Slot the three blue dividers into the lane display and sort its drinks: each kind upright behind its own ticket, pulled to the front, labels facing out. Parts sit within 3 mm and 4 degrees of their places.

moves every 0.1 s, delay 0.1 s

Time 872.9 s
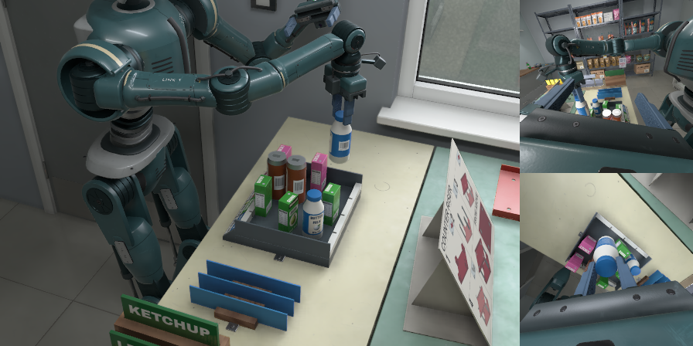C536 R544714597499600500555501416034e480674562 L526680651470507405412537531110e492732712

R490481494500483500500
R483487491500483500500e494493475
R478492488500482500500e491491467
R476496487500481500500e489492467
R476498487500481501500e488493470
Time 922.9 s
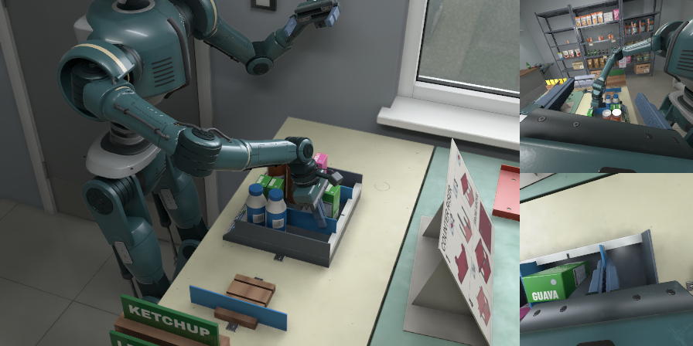C536 R533773564531594487462500407003e463691527 L526680651470507405412537531110e492732712

R500505500
hold
hold
R500500500500500500513
hold
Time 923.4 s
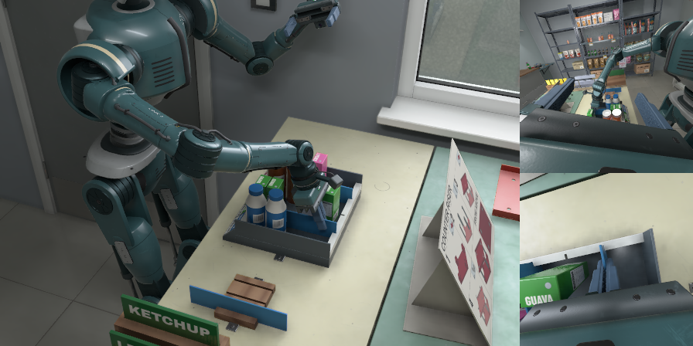C536 R533775564531594487463500407003e463692527 L526680651470507405412537531110e492732712

hold
hold
R500500500
hold
hold
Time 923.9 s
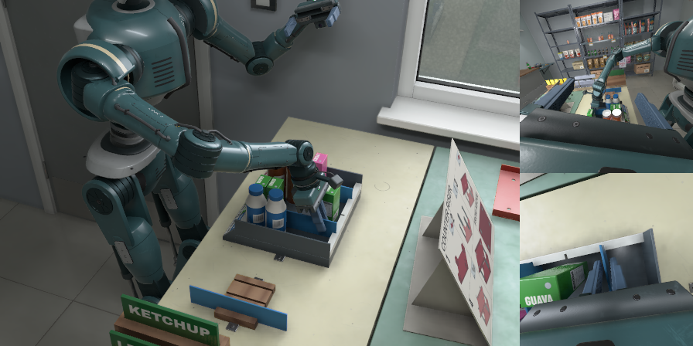C536 R533775564531594487463500407016e463692527 L526680651470507405412537531110e492732712

hold
R500491500
R500480500
R500466500
R500457500500500500540
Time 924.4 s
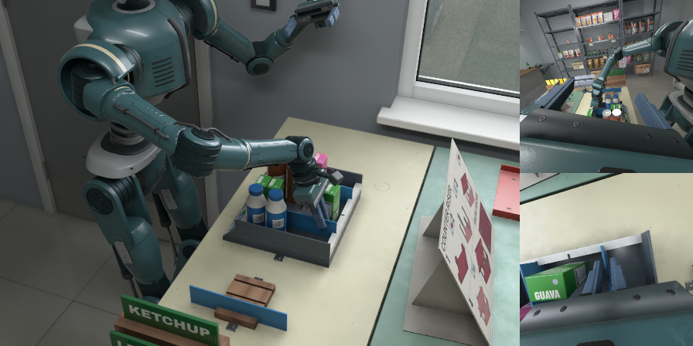C536 R533769564531594487463500407016e463688525 L526680651470507405412537531110e492732712

R500458501500500500540
R502466504500500500540
R507477512499501498534
R511486520497502495500e513490515
R515493526495504490500
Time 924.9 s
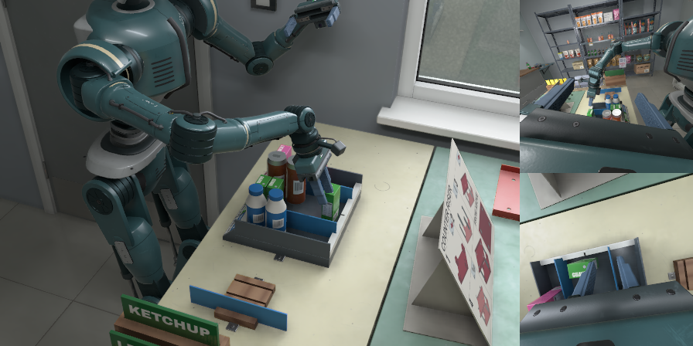C536 R535751567533593486462500408047e464680527 L526680651470507405412537531110e492732712

R516498527494505487500
R512503521495504489500
R507506512497503493500
R503505505499502496500
R501502502
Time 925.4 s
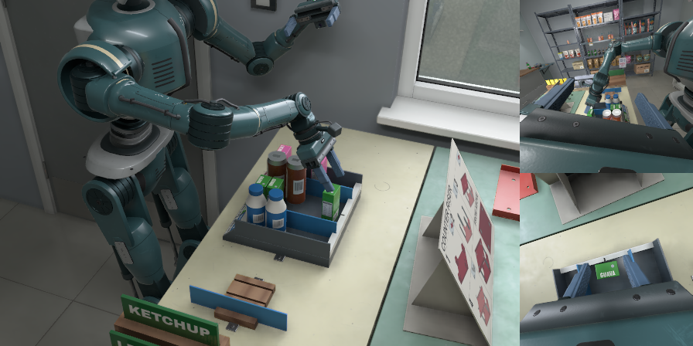C536 R541751578548585476455500411059e470681535 L526680651470507405412537531110e492732712

hold
hold
R500510500
R499519500
R499523500
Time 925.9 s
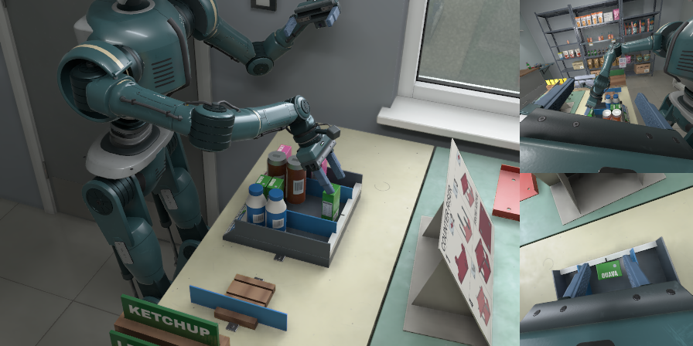C536 R541755578548584476455500411059e470684536 L526680651470507405412537531110e492732712

R500521499
R500514500
R500507500
hold
hold
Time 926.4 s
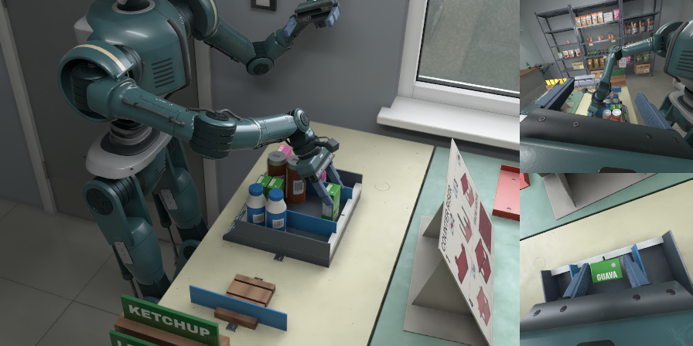C536 R541762578548584476455500411059e471688537 L526680651470507405412537531110e492732712

hold
R500500500499500500487
hold
R500500500500500500500
hold
hold
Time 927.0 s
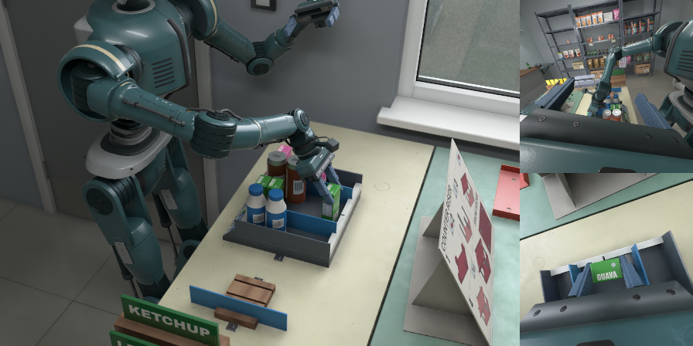C536 R541762578548584475455500411047e471688537 L526680651470507405412537531110e492732712

hold
R499493500
R497486500
R488480502500499500500
R476477504500497500500e493481486
R466478504500497500500
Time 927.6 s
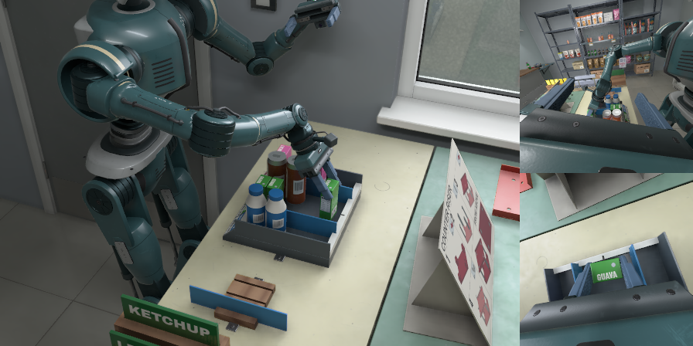C536 R537756578548584476456500410047e469682533 L526680651470507405412537531110e492732712

R460483504500497500500
R460489505500497500500
R463495505500497500500
R473502504500497500500
R484507502
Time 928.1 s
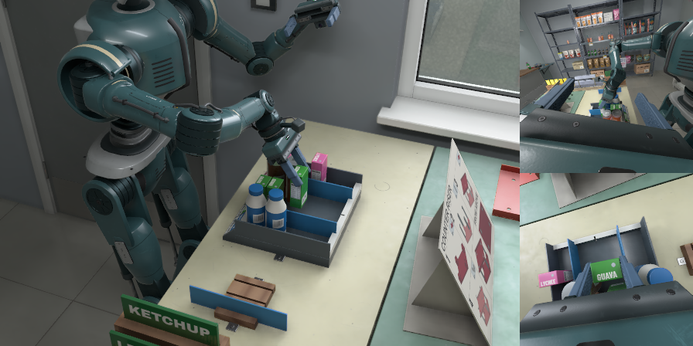C536 R517749581550584479462500408047e464679525 L526680651470507405412537531110e492732712

R493506501
hold
hold
hold
R500506500
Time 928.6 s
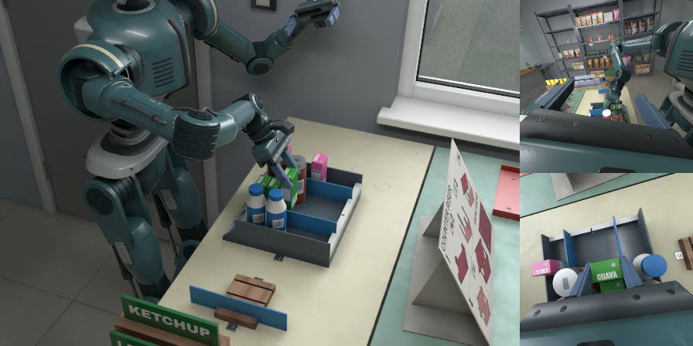C536 R515751581550584479462500407047e463680525 L526680651470507405412537531110e492732712

R500512500e502504503
R498517501
R497518501
R497516501
R498511501
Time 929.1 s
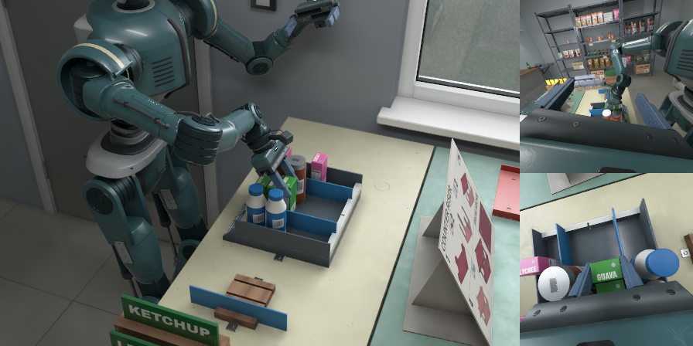C536 R514759581550584479462500407047e464685527 L526680651470507405412537531110e492732712

R498507501
R499504500500500500509
hold
R500500500
hold
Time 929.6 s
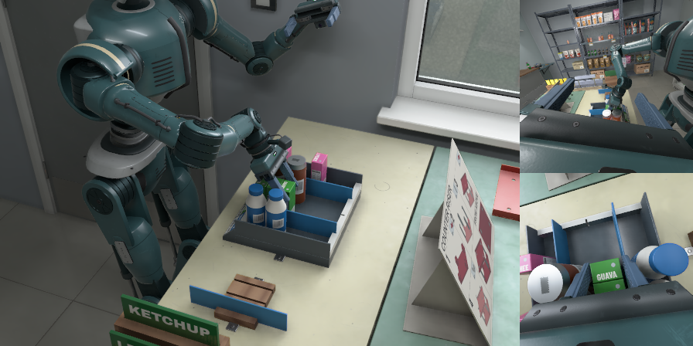C536 R513762581550584479462500407056e464686527 L526680651470507405412537531110e492732712

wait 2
R500491500
R500481500
R500470500500500501500e499480497
R500464499500500502461e498476495
R499469492e492478490
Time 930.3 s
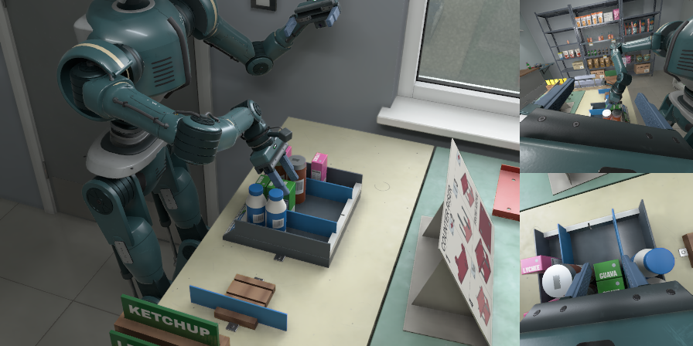C536 R514752581549584479462499407056e463679525 L526680651470507405412537531110e492732712

R497479483501500502500
R495486469501500503500
R494491457501500503500
R493495450501500503500
R492498449502500503500e459494472
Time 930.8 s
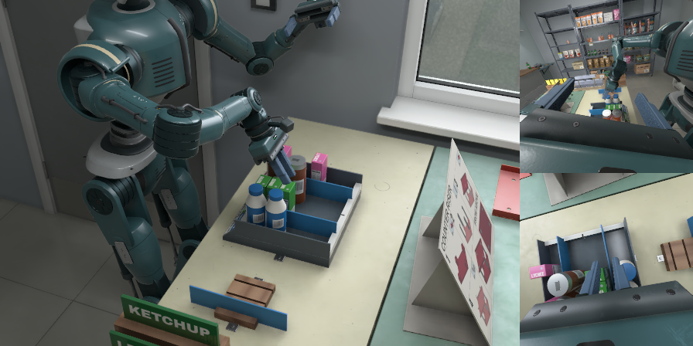C536 R511742566546587481463499407017e449673512 L526680651470507405412537531110e492732712

R492501449502500503500e458495475
R492503449501500503500e459499478
R493504449501500503500e463501483
R492507449501500503500e466502487
R492509449501500503500
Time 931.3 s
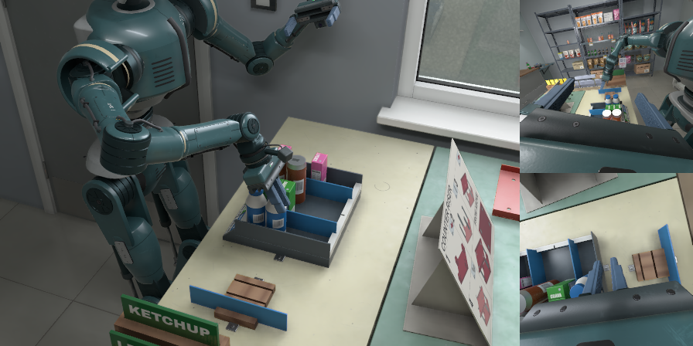C536 R507744538540590484463500407017e428672501 L526680651470507405412537531110e492732712

R492510449501500503500
R492513450501500503500
R493516452501500503500
R493521454501500503500
R493526457501500503500e493506499
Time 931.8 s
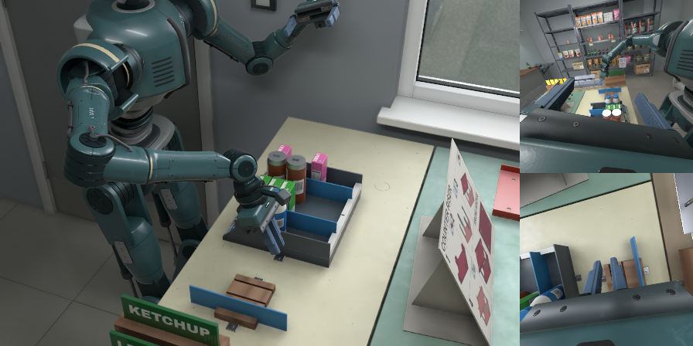C536 R503751511535593486463500407017e415676497 L526680651470507405412537531110e492732712

R494531463e500507500
R496534471500500502500
R497531483500500503500
R499522493
R500512499
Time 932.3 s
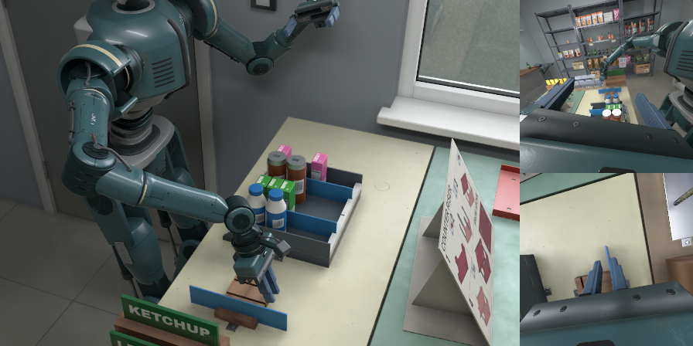C536 R501767495531594487463499407017e417681498 L526680651470507405412537531110e492732712

hold
R500500500
hold
R500500500
R500505500
R500511500501500500500
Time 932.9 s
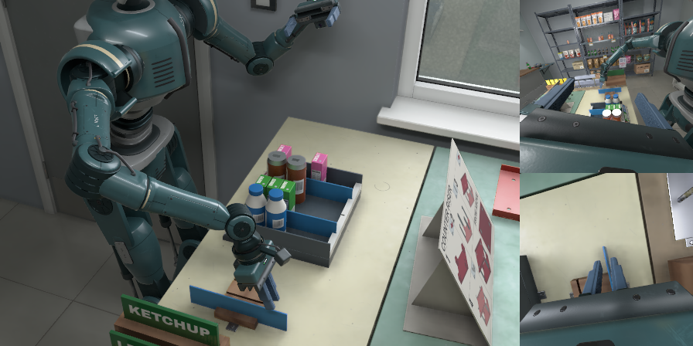C536 R501770495531594487463499407017e418682498 L526680651470507405412537531110e492732712

R500518500
R500522500
R500519500
R500514500
R500508500
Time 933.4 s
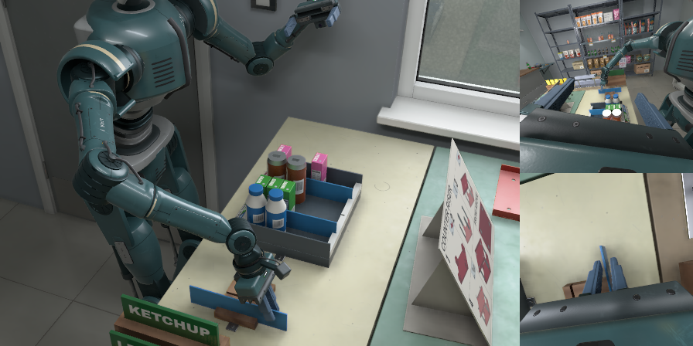C536 R501779495531594488463500407017e421686499 L526680651470507405412537531110e492732712

R500505500
hold
hold
R500500500500500500484
hold
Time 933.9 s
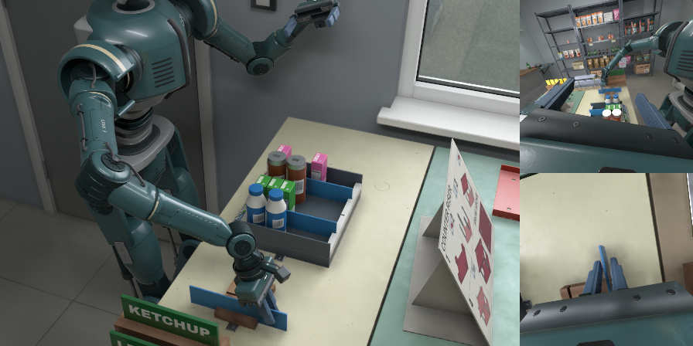C536 R501781495531594488463500407013e422686499 L526680651470507405412537531110e492732712

hold
hold
hold
hold
R500490500
R500479501
